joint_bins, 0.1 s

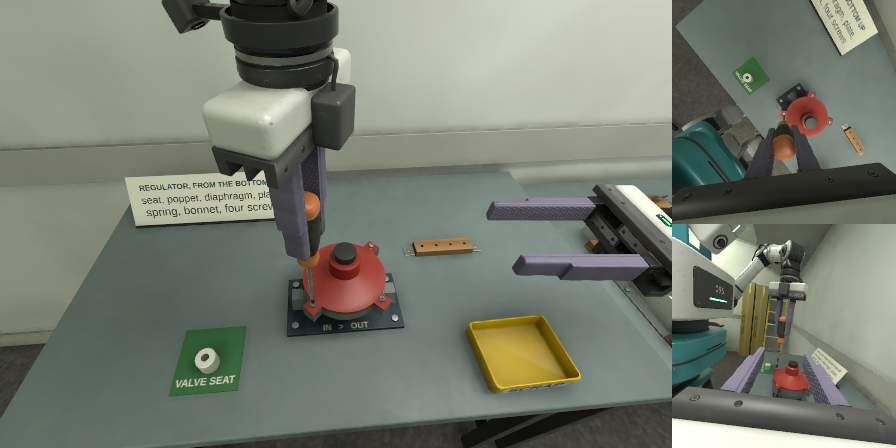R joints 5 66 -5 105 155 -74 96, 374 -201 240, 0 100 0, 100 0 0, 70. L joints 148 11 -124 103 -35 70 131, 366 32 251, 0 0 -100, 93 -38 0, 29. Torso joints 369. Base. Head 0 46. Camera 151 0 489, 70 0 -72, 0 -100 0

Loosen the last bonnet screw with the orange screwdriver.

128 128 128 128 128 128 128 139 120 133 137 128 118 134 92 0 128 128 128 128 128 128
